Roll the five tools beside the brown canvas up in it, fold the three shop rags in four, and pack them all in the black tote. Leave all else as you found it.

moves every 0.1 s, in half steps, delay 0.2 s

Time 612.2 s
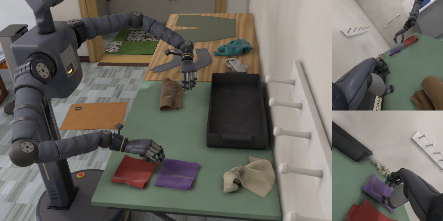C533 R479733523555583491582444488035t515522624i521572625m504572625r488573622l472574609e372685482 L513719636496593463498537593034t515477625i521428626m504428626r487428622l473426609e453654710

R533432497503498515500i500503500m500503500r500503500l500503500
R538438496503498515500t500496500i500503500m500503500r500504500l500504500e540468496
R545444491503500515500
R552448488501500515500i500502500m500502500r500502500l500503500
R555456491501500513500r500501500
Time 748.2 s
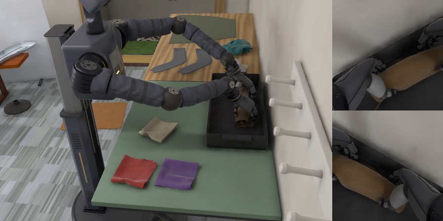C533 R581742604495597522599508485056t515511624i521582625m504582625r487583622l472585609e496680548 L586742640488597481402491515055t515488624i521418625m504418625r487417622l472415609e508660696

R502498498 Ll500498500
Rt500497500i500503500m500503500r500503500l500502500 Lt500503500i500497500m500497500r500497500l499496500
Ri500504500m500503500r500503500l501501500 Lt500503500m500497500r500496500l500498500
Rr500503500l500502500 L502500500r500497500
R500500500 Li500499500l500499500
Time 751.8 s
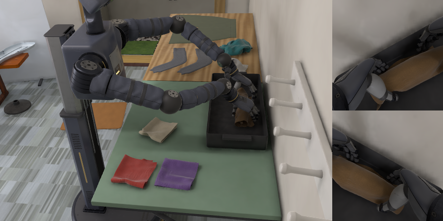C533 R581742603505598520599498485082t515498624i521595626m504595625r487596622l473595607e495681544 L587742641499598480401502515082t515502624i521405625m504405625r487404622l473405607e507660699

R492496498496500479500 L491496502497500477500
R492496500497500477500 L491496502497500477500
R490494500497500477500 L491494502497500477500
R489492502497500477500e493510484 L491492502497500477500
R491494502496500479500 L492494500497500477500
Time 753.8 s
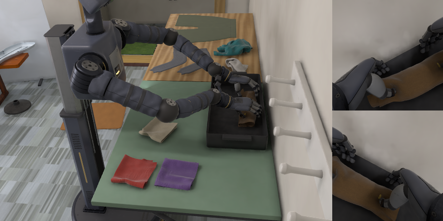C533 R588739601545588514589456486056t515513624i521585625m504585625r487583622l472586609e492688539 L594739640540588473411545513058t515488625i521416625m504415625r488416622l473415609e497680706

Rt500499500
hold
hold
Lt500501501
Lt500500501
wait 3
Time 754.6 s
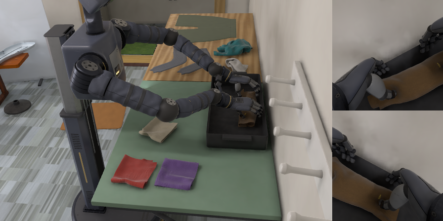C533 R589739601545588514589456486060t515509624i521584626m504585625r487585622l472587609e492687540 L594739640540588473411545513061t515492625i521416626m504415625r488415622l473413609e497679706

R498482498 L500482500t500499500
R498460498498498500500e508478481 L500462502500500502500
R496442497e511466476 L497444504
R491434494498500502500 L494434507501500504500
R484432490496502507500 L489430512505498507500
R480434488496502511500 L486432518509498508500
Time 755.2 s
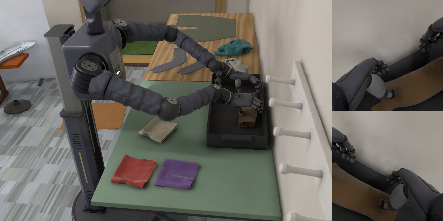C533 R588730601546588514589456487060t515509624i521584626m504585625r487585622l472587609e494682535 L594730641539588473411544513061t515491625i521416626m504415625r488415622l473413609e498671709

R474440486496502511500 L481442521508498510500
R473448484496502509500e506462473 L479450524506498509500
R475460484496502507500 L479460522507498508500
R480472488497502505500 L484470517
R489486494499502504500 L492484509502500502500e497480505
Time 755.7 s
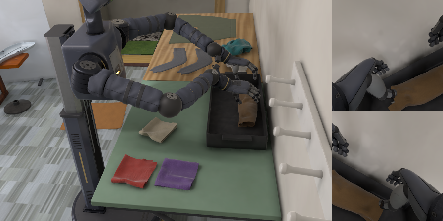C533 R582714597538592509592463487060t515509624i521584626m504585625r487585622l472587609e495672528 L589714646533592479408536514061t515491625i521416626m504415625r488415622l473413609e496657715

R496494497 L497496504
hold
hold
R483492482500494502500t500501500 L503500507t500498500i500502500m500502500r500502500l500502500
R464484460497488504500i500501500r500499500l500499500 L505504513502500502500t500493500i500504500r500505500l500505500
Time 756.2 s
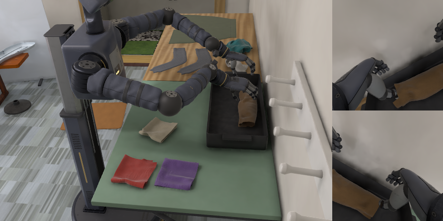C533 R579711596536593508593465486060t515509624i521584626m504585625r487585622l472587609e495671526 L587711648531593481407534514061t515491625i521416626m504415625r488415622l473413609e495654716

R446478437497484505500t500506500i500498500m500498500 L508506518t500498500i500503500m500503500r500503500l500503500
R434476427496482507500t500502500m500497500r500498500l500498500e458476399 L508506518501500504500t500496500i500505500m500505500r500505500l500505500
R431476422496480507500t500508500i500496500e450472399 L508510520t500496500i500505500m500505500r500504500l500504500
R428478424496480507500t500499500i500498500m500498500r500498500l500498500e441468402 L510510522501500504500i500505500m500505500r500505500l500505500
R427480427498480508500t500504500i500498500l500499500 L510512522501500504500t500496500i500505500m500505500r500505500l500504500
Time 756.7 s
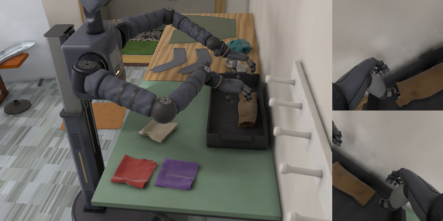C533 R569707584532594510595468497055t515513624i521583626m504583625r487584622l473585609e489668509 L589713652529594481406532514053t515487625i521420626m504419625r488420622l473418609e495654717

R425484427496480509500t500499500r500498500l500499500 L510510521501498504500t500496500i500506500m500505500r500505500l500505500
R426486425496478509500t500499500m500499500 L508512518t500495500i500506500m500505500r500505500l500505500
R425490427496478507500t500499500r500498500l500498500 L507512516501500504500t500495500i500506500m500505500r500505500l500505500
R425492429496480507500i500499500m500498500l500499500 L505514515t500495500m500505500r500505500l500505500
R425496429496480507500i500500499m501500500r500498500l500498500e406468441 L507512514502500502500t500494500i500505500m500505501r500505500l500505500
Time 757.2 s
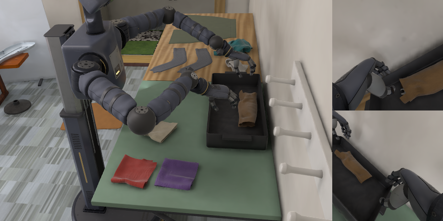C533 R549702564524596512595475516051t515515624i521581626m504581625r487581622l473583609e470661485 L592716657526595482405529514037t515480625i521429626m504427625r488428622l472426609e495653716

R423498429496476507500t500506500i500497500m500498500r500499500l500499500e399470448 L507516516501500504500t500494500m500505500
R421500428495472505500t500501500m500498500r500499500l500499500 L507516514t500491498i500505499m500502499r500504500l500504500
R421504428495472505500t500507500i500496500m500497500r500499500l500499500 L506516511500500502500t501480494i500511497m500505498
R422506426495472505500t500499500i500499500r500498500l500498500 L504518511t500497500i500502500m500502500r500504500l500504500
R420508426493472505500 L505518513502500502500t500496499i500502500m500502500
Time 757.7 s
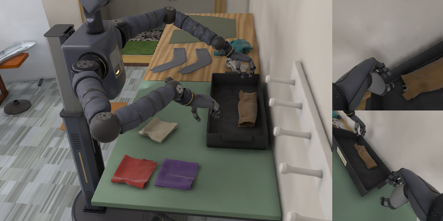C533 R528701545516598512591481537046t515518624i521578626m504579625r487579622l473581609e444655470 L593720661522596483404525514021t515471624i521436625m504435625r488435622l472433609e496653715

R417510427493472505500t500498500i500499500m500499500r500498500 L505522513t499506503i500499502m500501501r500503500l500503500
R417512429495472505500i500499500m500499500l500499500 L506520511500500502500t500501502i500501501m500504501r500503500l500502500
R418514432495472505500l500498500 L504522509t500500501i500503500r500504500l500504500
R418516436493472505500t500505500i500497500m500498500r500499500l500499500 L505522507500500502500t500497500m500505500
R416518441493472505500t500502500i500498500r500498500l500499500 L503524507502500502500t500493498i500505499m500502499r500506500l500506500
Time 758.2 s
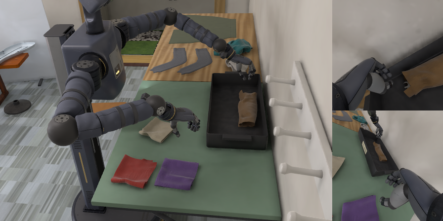C533 R505703525510599510579486560044t515517624i521576625m504577625r487577622l473579609e414652466 L595725664520596483404523515011t515465624i521441626m504438625r488440622l472438609e497654714

R417520448493472505500t500507499i500496499m500498499l500499500e427498515 L503524507502498502500t500497500i500503500m500504500r500504500l500503500
R418520454495472505500t500499500i500501500m500499500r500499500e435502519 L502524502t500497500i500504500m500505500r500506500l501505500e508504489
R419526458495472505500i500501500 L502526500500500502500i500504500e506504489
R418536464495472505500 L502526500t500497500m500505500
R415548468495474505500e446498521 L500530500t501490497i500505498m500503499l500501500
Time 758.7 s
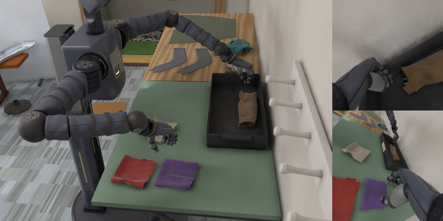C533 R483708510505600506561492579036t515522624i521573625m504574625r487575622l473577609e392650470 L595732666519597484403521514000t515460624i521446625m504445626r488447622l472444609e499656711

R416554472493474503500 L500530500t503476489i499513494m500507496
R423556478495476503500 L500530500t504472486i498516493m500507496
R432554484495478503500 L500526500t503482492i499511495m500504498
R445546488495482503500 L500524500t501494498i497506498m501501500
R458534493498488502500 L500516500t500506502i497499501m501499501
